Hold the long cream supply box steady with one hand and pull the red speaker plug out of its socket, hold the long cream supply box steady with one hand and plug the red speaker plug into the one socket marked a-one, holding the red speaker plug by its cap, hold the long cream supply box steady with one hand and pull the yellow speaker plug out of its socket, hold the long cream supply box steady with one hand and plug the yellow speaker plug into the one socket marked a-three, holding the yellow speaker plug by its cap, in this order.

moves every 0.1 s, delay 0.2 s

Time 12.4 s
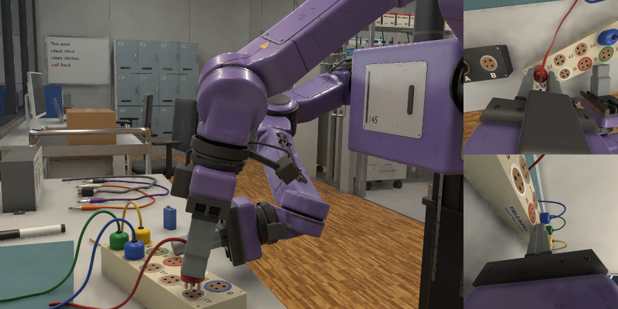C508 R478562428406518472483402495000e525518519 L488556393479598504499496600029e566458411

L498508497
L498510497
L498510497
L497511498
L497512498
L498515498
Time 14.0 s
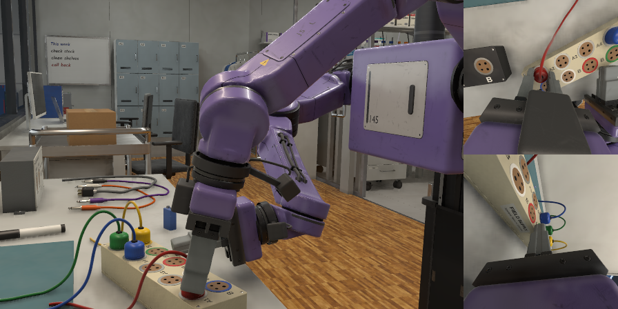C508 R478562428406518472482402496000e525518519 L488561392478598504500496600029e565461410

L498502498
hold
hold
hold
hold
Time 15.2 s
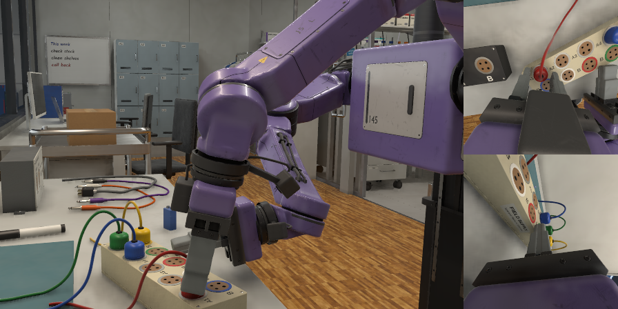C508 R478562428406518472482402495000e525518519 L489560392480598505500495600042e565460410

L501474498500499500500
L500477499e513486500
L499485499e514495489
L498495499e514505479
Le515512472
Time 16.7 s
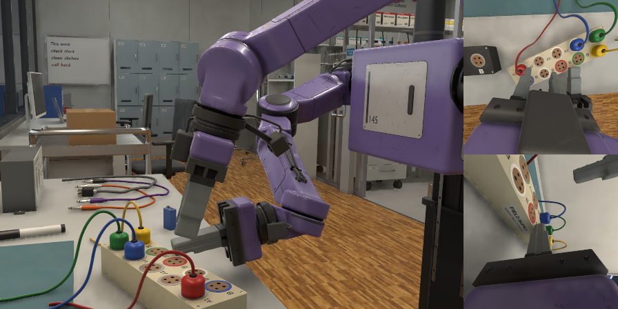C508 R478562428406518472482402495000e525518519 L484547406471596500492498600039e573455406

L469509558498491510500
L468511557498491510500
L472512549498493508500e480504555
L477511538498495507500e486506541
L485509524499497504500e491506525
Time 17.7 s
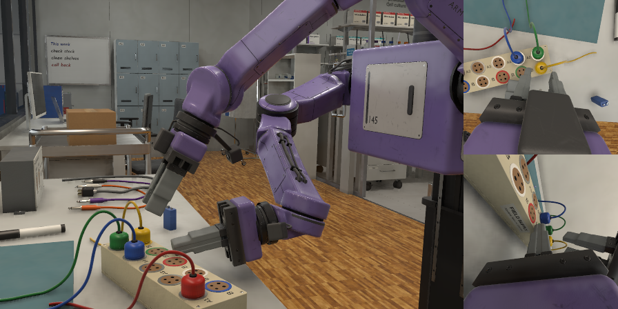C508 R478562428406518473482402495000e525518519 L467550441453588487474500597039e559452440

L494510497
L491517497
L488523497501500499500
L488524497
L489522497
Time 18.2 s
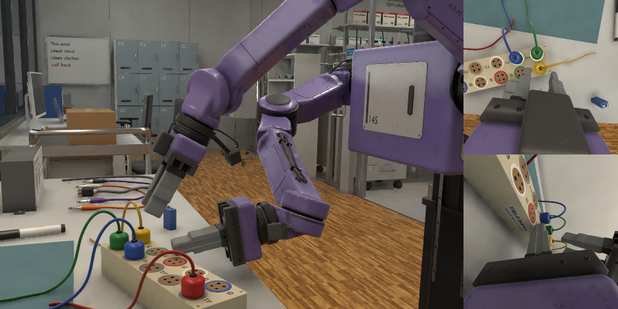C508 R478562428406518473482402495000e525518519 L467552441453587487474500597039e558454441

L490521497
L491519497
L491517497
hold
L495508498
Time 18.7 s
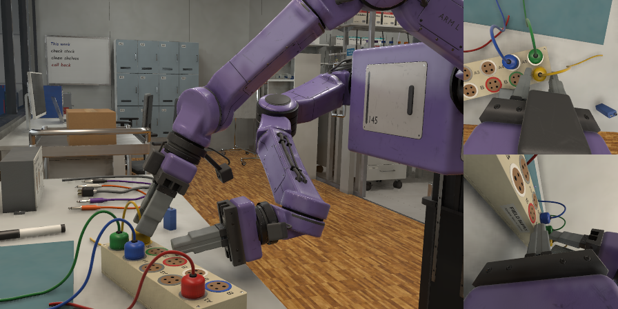C508 R478562428406518473482402495000e525518519 L463560441454588488474500597039e553461441

hold
L497504498501500500461
hold
hold
hold
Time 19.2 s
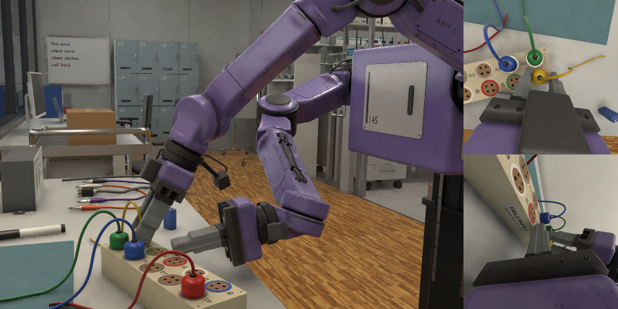C508 R478562428406518473482402495000e525518519 L462562441454588488474500597037e553462441

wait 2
L497501499
L497498499
L497494499
L497490499
L497485499
L497481499
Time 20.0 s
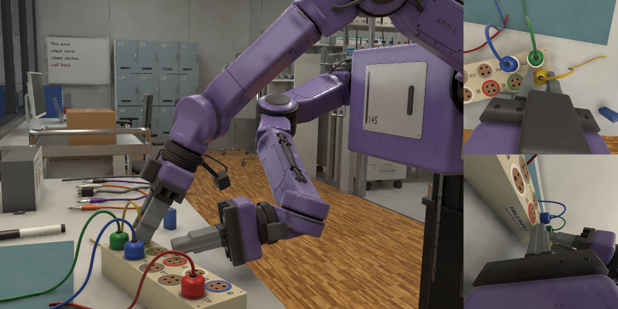C508 R478562428406518473482402495000e525518519 L463562440454588488474500597029e553462441

L497481499
L498489498
hold
L497500497
hold
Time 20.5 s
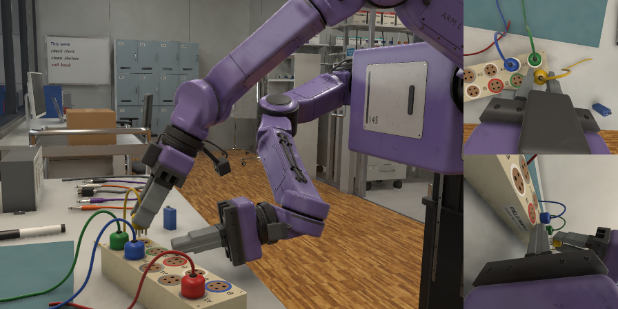C508 R478562428406518473482402495000e525518519 L462555440453588488474499597029e555458440

hold
hold
hold
L499503496500496500500
L501502493500491500500
L504500489500485499500
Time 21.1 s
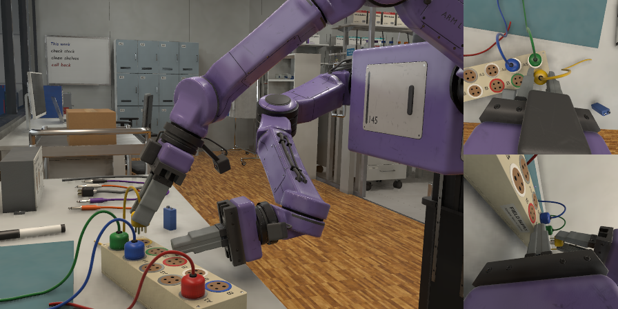C508 R478562428406518473482402495000e525518519 L462554440453588488474499597029e555458439

L506499485500480499500
L508499482500476499500
L508499481500474499500e501498518
L507500481500473499500e500500510
L507501481500473499500e498503502
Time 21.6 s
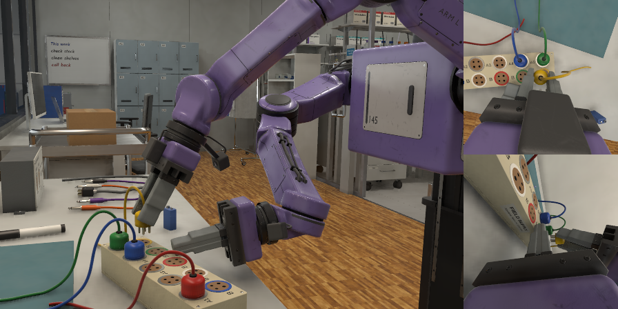C508 R478562428406518473482402495000e525518519 L465553437457588479456499590029e556457445

L506502482500473500500e497504497
L505501482500474500500e497506497
L505502482500474500500e495508495
L504502481500474499500e495509497
L504503481500473499500e493511496
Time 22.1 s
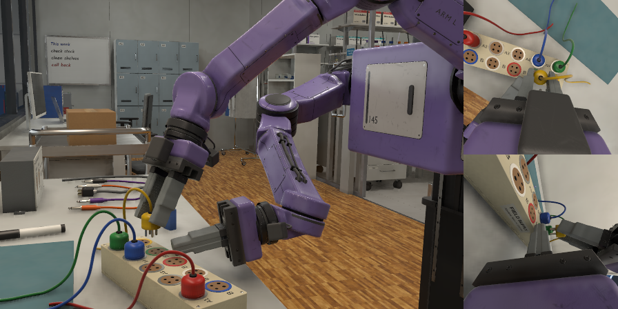C508 R478562428406518473482402495000e525518519 L469552430467588466427499568029e555457447

L503504481500473499500e492513494
L502504482500473500500e491515494
L502505482500474500500
L501505482500474500500
L500506482500474499500
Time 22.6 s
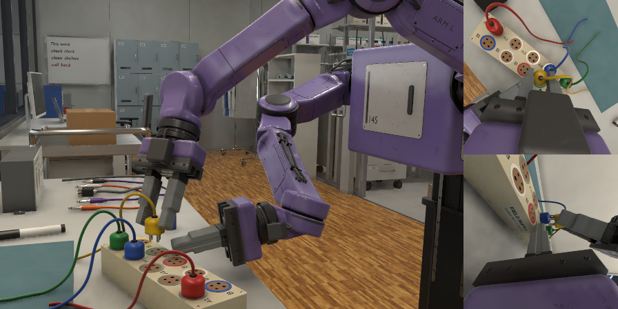C508 R478562428406518473482402495000e525518519 L471552424481588456408499538029e553462445

L499507482500474499500
L499507482500474499500
L498508483500474500500
L498508483500475500500
L497508486500478500500
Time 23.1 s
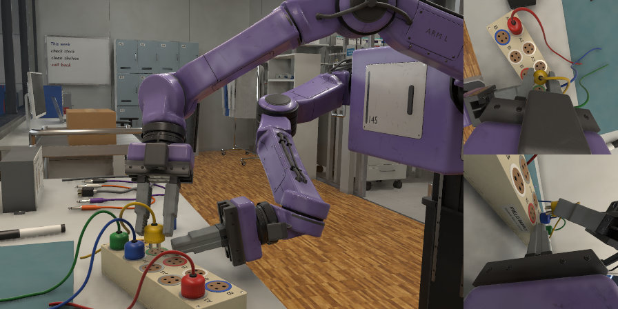C508 R478562428406518473482402495000e525518519 L472554417498588453400500504029e549470444

L497507488500483500500
L497508492500489499500
L497509495
L497509497
L497508498
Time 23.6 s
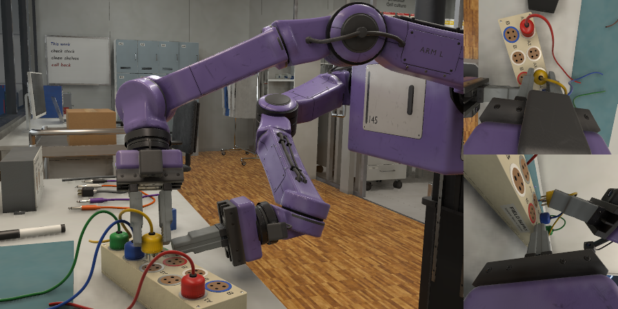C508 R478562428406518473483402495000e525518519 L472555413511588454403499476029e545481442

L497506498500500500500
hold
hold
hold
L497504498
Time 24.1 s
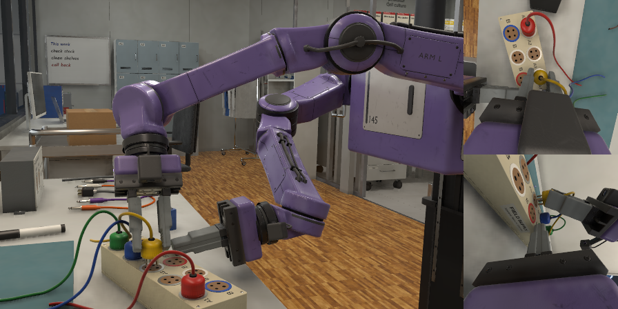C508 R478562428406518473482402495000e525518519 L472557413512588454403500474029e545484442

L497505498
L497507498500500500500
L497508498
L497510498
L497512498
L497514498
L497518498
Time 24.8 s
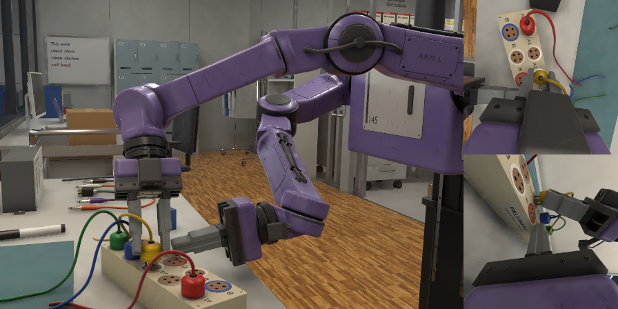C508 R478562428406518473483402495000e525518519 L472558412512588453403499474029e544484442

L497518498
L497517498
L497518498
L497519498
hold
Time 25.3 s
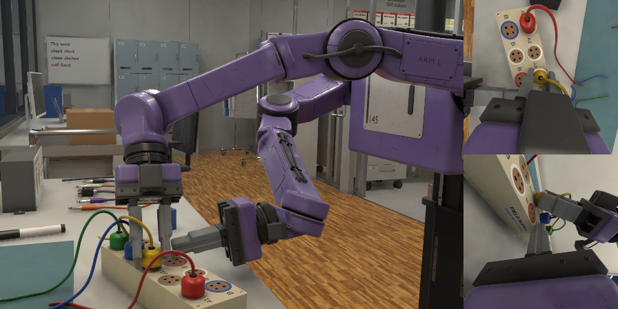C508 R478562428406518472483402495000e525518519 L472561413512587453404499474029e544487443

hold
L497512498
L497508498
L497504498
L497501498
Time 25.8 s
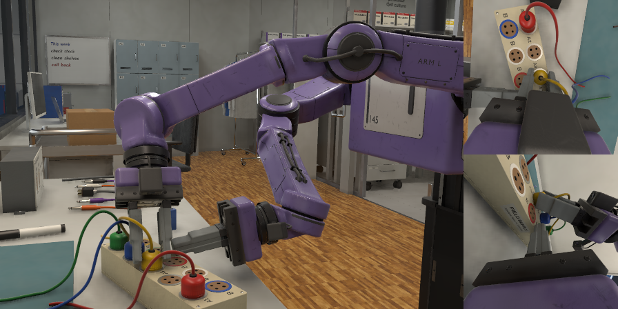C508 R478562428406518472483402495000e525518519 L472562413512587453404499474029e544487443

L497500498
hold
hold
hold
L498503498
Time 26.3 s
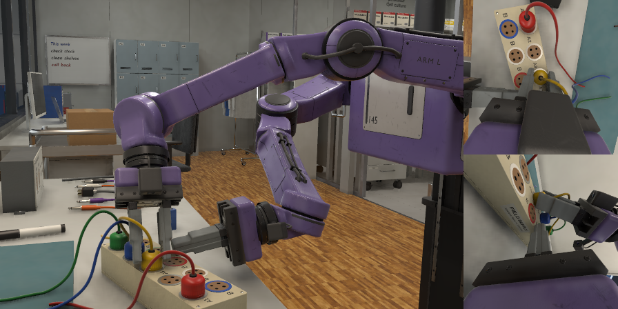C508 R478562428406518472483402495000e525518519 L472562413512588453404499474029e544486443

hold
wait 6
L497503498500500500510
hold
hold
hold
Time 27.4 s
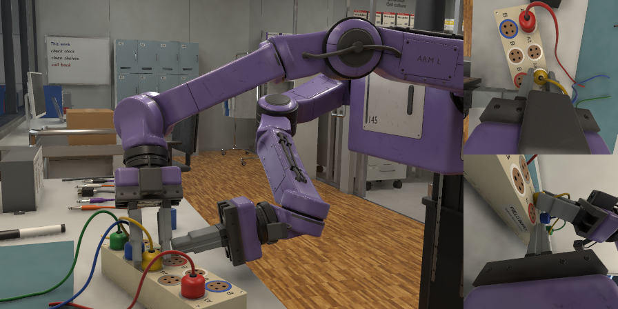C508 R478562428406518472482402495000e525518519 L472562413512588454404499474031e544486443

R500515500 L497501499
R500508500 L496491502
R500499500 L495480507
R500490501 L494470512
R501480504 L495463515500500499500
R504469513 L499458515
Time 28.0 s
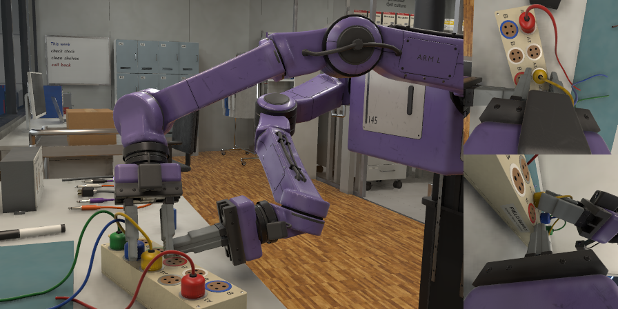C508 R478562428406520473481402495000e524517520 L472559413512588454404499474039e544484443

R509464523 L506456512500500499540
R511461533 L519455505500500500540
R513459540500500500540e475464535 L531453497500500500540
R514458544500500500540 L541450491
R515459544500500500540 L546451490e538435498
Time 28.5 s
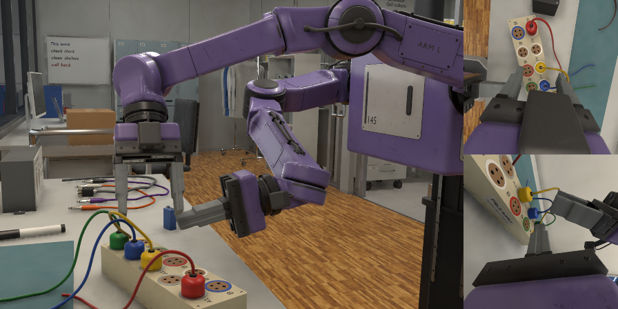C508 R480552433407523472478403494000e518508526 L472544418512588454404500474079e547475446

R512465537500501500540 L541458491
R509474528501501500540 L532468493
R505485517501501500524 L519481495
hold
hold
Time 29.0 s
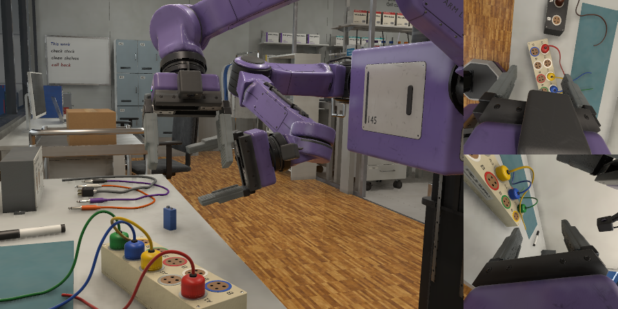C508 R485537449407523472478403494080e511495539 L487526415511588453403498474093e560451446

L502500499500500499500
hold
hold
hold
hold
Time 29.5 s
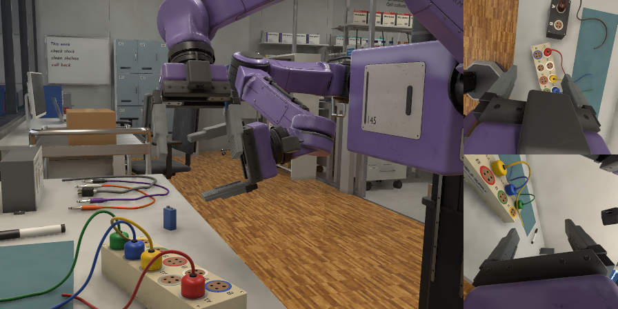C508 R485535451407524473477403493094e510493540 L490524414512588454403499474093e562449446

hold
hold
hold
hold
hold
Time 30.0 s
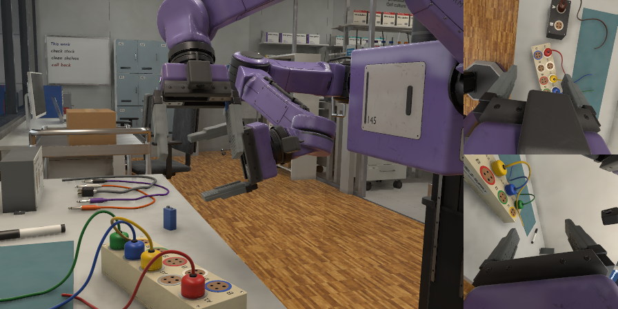C508 R485535451407524473478403493094e510493540 L490524414512588454403500474093e562449446

hold
hold
hold
hold
hold
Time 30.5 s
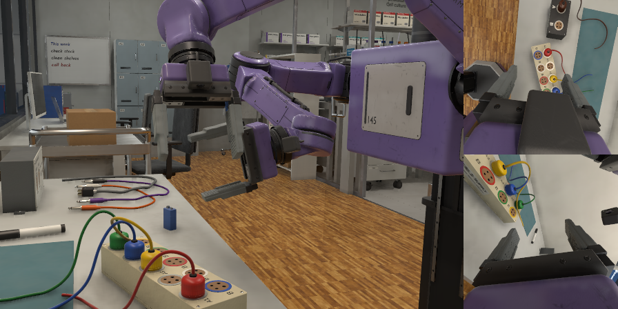C508 R486535451407524473478403493094e510493540 L490524414512588454403500474093e562449446

done
